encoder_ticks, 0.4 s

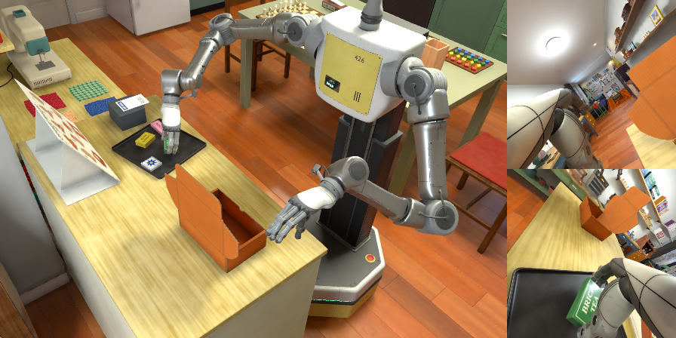R joints 10 74 -26 114 77 -44 -31, 550 -428 48, 17 -11 -98, 55 84 0, 79, tips 11 4 134, 25 99 136, 7 99 135, -11 43 66. L joints 21 38 -24 125 -4 -65 48, 667 260 243, 62 0 -79, -79 2 -62, 104, tips 9 10 133, 24 -110 136, 7 -112 135, -11 -113 131. Torso joints 789. Camera 1231 710 1096, -52 -53 -67, -74 68 4
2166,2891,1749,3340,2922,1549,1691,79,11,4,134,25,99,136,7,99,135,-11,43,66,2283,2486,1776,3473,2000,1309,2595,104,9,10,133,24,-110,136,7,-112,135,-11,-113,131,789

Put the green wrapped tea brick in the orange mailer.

2298,2866,1723,3365,2968,1447,1682,64,11,21,134,25,90,136,7,89,134,-11,45,61,2283,2486,1776,3472,2000,1309,2595,104,9,9,133,24,-112,135,6,-113,136,-11,-113,131,789
